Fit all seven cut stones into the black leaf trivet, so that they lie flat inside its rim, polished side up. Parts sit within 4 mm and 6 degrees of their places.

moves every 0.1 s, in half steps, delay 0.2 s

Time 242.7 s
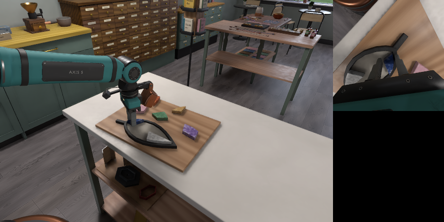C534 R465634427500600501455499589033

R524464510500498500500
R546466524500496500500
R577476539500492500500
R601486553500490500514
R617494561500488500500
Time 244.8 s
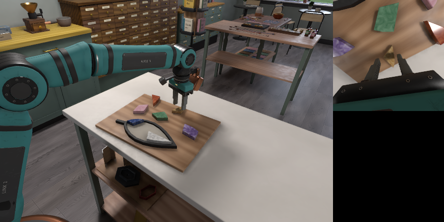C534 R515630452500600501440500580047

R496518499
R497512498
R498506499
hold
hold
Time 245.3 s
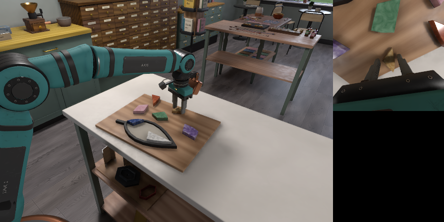C534 R515635453500600501439499580047

R497498500498500499481
hold
hold
hold
hold
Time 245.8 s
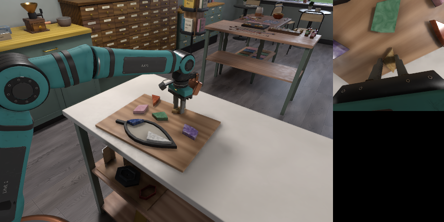C534 R515636453500600500439500580033

R498498499500500500494
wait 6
R498482499
R497464498499498502500
R484444488500486500500
R464438475502470501500
R433448452502444501500
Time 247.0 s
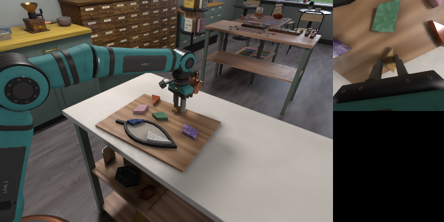C534 R515632452500600500438500578033

R405468433500420500500
R384486418500402500500
R373492411500392500500
R368498408500388500500
R367502407500386500500
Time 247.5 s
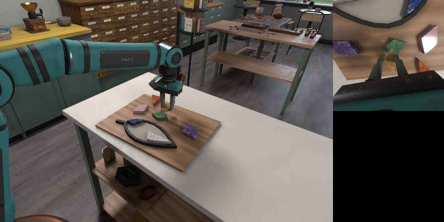C534 R493625437500600500403500526033

R372506409500390502500
R383508417500398502500
R409508436500422502500
R436506455499446502500
R465504476499470502500
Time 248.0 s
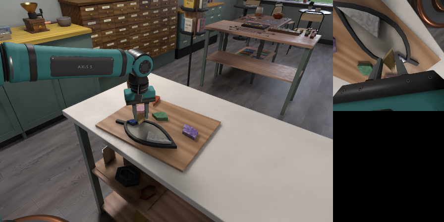C534 R471627421500600500408500460033

R483500489500484500500
R493498496500494500500
hold
hold
R498502496
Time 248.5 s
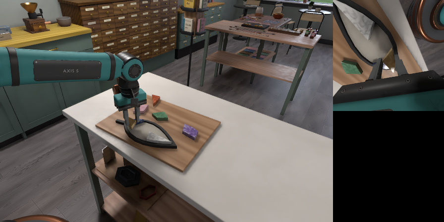C534 R467628418499600500415499447033

R498506496
R498514496
R498518499499500497500
R498520499
R498518499
R498514499
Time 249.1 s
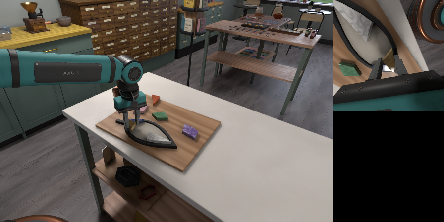C534 R467631418500600500415500448033

R498510499
R498506499
hold
hold
R498500499500500500510
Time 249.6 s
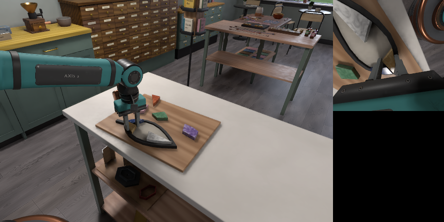C534 R467634418500600500415500448033

R498498499499500502506
R501484498
R507470500500498500500
R527462498500496500500
R553466498500492500500
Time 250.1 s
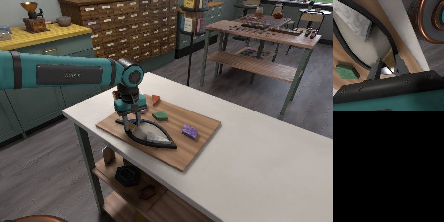C534 R467632418500600500415499447039

R589476494500488500500
R618488495500484500522
R636496495500482500500
R644498494500482500500
R646500492501480498500
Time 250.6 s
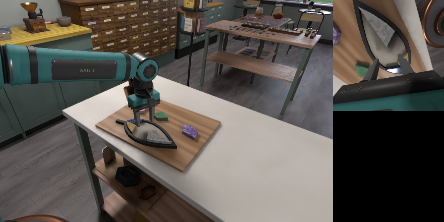C534 R485628418499600500420499440061

R644502492501480498500
R639506493500482497500
R627510496499484499500
R597508496499488499500
R566506498499490499500
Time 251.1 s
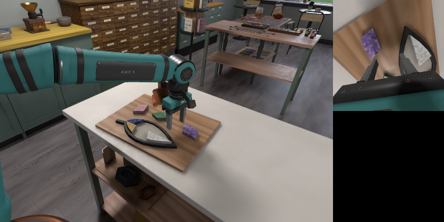C534 R515629416499600500429499430061

R534500498
R516498499
hold
hold
hold
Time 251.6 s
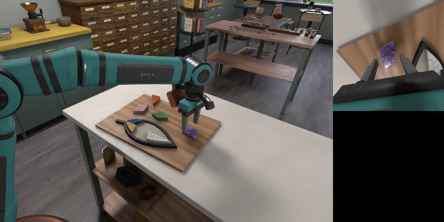C534 R524630416499600499432499427061

hold
hold
hold
R496496501
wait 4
R499510499501500499500
R497520497
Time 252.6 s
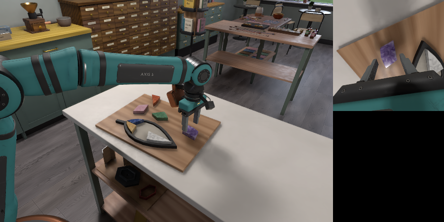C534 R524630416500600499432499427061

R497526497
R497524500
R497518500
R497512500
hold
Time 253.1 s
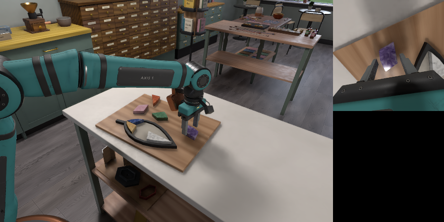C534 R524635416500600500432500427061

hold
hold
R497498500500500500481
hold
hold
hold
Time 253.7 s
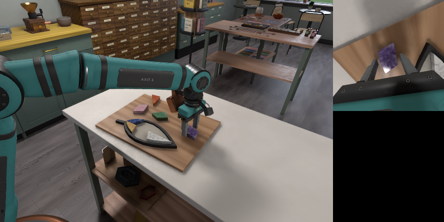C534 R524636416500600500432500427046

hold
R497496500500500500495
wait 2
R497480500
R497462500500502500500
R490444498500514500500
R480436497500530500500
R465448495500558500500
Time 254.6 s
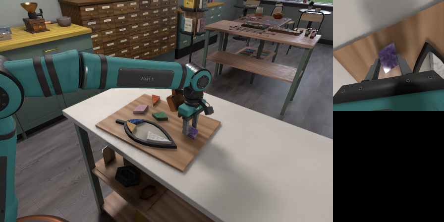C534 R524633416500600500431500427046

R449468493500584500500
R438484492500604500500
R431492491500616500500
R428494491500620500500
R428496491500622500500
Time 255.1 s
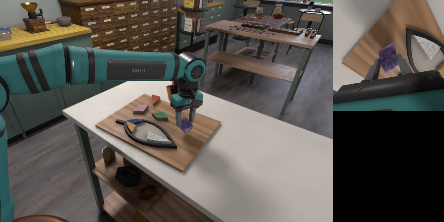C534 R516626415500600500404500471046

R428496489500622500500
R428496490500622500500
R429494490500622500500
R429496491500622500500
R429496490500624500500
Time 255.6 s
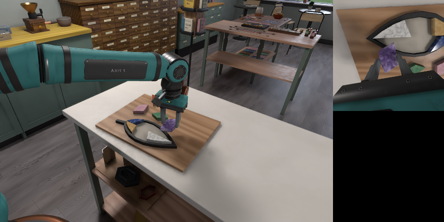C534 R501626413500600500416500555046

R427496492500624500500
R428498491500624500500
R429500490500622500500
R433504489500616500500
R438508492500606500500
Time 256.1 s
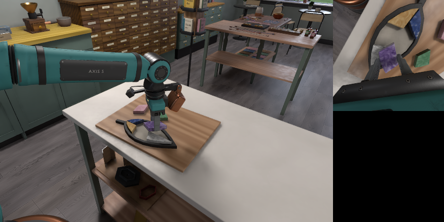C534 R487626411500600501490499600046

R452508494500582500500
R467506496500558500500
R481502498500532500500
R490498499500516500500
R494496499
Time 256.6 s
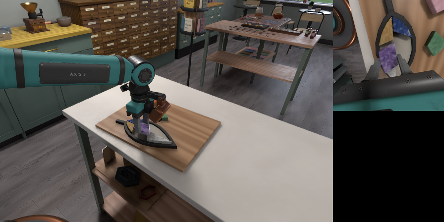C534 R477628410500600500551499586046

hold
hold
R497500499501502502500
R497506499
R497514499
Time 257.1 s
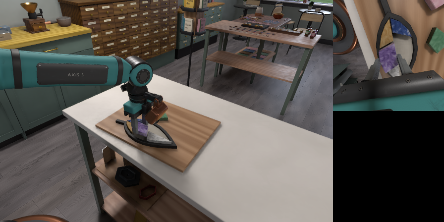C534 R476628410500600500555500583046

R497518499498502501500
R497520499
R497518499
R499514498
R499508498
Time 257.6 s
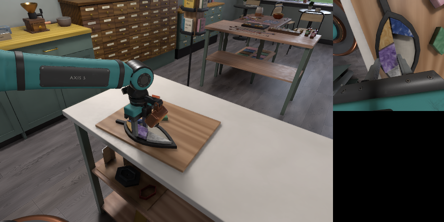C534 R476632410499600500556501583046

hold
hold
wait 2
R497498499502500499510
R497496499502500499506
R498484501502498499500
